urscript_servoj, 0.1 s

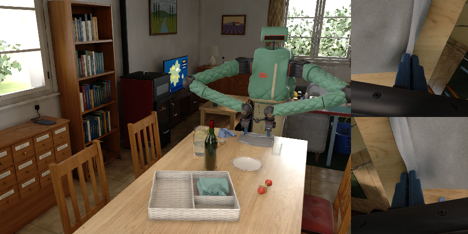R joints 78 38 -106 119 90 -78 -13, 519 -81 39, -35 -2 -94, 94 5 -35, 2. L joints 80 39 -108 120 91 -75 -8, 513 85 38, -35 -1 -94, -94 -4 35, 2. Torso joints 703. Base. Camera 2655 321 811, -87 -40 -30, -42 91 0
servoj([1.3654, 0.6719, -1.8457, 2.0818, 1.5755, -1.3700, -0.2219]) # right
rq_move(251) # right
servoj([1.3958, 0.6864, -1.8877, 2.1027, 1.5820, -1.3113, -0.1355]) # left
rq_move(250) # left
set_torso([0.703])
set_base([0.000, 0.000, 0.0000])

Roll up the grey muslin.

servoj([1.3540, 0.6574, -1.8314, 2.0149, 1.6963, -1.4104, -0.2930]) # right
rq_move(255) # right
servoj([1.3877, 0.6751, -1.8782, 2.0391, 1.7106, -1.3401, -0.2158]) # left
rq_move(246) # left
